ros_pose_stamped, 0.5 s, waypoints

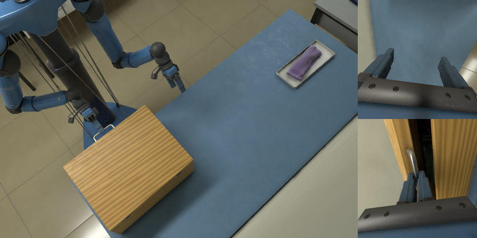R 382 -83 1057, 89 -1 -45, -45 0 -89, 10. L 471 348 1097, 57 -1 -82, -82 2 -57, 94. Base. Camera 1155 -110 2425, -37 23 -90, 65 76 -7
right_pose: {position: {x: 0.3822, y: -0.0827, z: 1.0565}, orientation: {x: -0.602, y: 0.603, z: -0.372, w: 0.368}}
right_gripper: {position: 0.0099}
left_pose: {position: {x: 0.4713, y: 0.3482, z: 1.0965}, orientation: {x: -0.666, y: 0.683, z: -0.213, w: 0.211}}
left_gripper: {position: 0.0940}
base: {forward: 0.0000, left: 0.0000, turn_left: 0.000}

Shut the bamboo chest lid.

right_pose: {position: {x: 0.3799, y: -0.0796, z: 1.0158}, orientation: {x: -0.620, y: 0.620, z: -0.340, w: 0.340}}
right_gripper: {position: 0.0069}
left_pose: {position: {x: 0.4723, y: 0.3491, z: 1.0956}, orientation: {x: -0.666, y: 0.684, z: -0.211, w: 0.210}}
base: {forward: -0.0001, left: 0.0004, turn_left: 0.000}
